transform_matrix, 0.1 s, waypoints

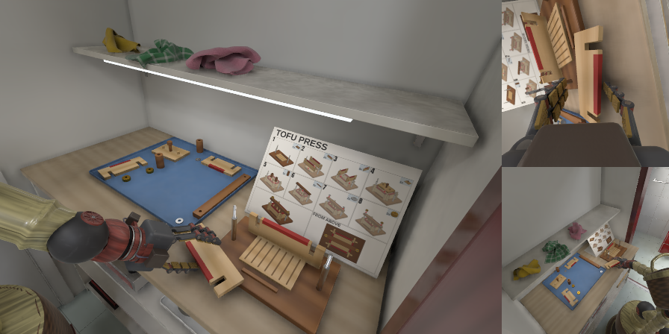R 500 -234 52, 74 -14 -66, -65 11 -75, 79. Base. Camera 278 -572 554, 64 56 -52, 69 -72 6
matrix: -0.175 -0.647 0.742 0.500 -0.985 0.109 -0.137 -0.234 0.008 -0.755 -0.656 0.052; gripper: 0.079
base: 0.000 0.000 0.000

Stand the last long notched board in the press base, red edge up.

matrix: -0.174 -0.575 0.799 0.500 -0.985 0.094 -0.147 -0.233 0.009 -0.813 -0.583 0.053
base: 0.001 -0.001 0.000
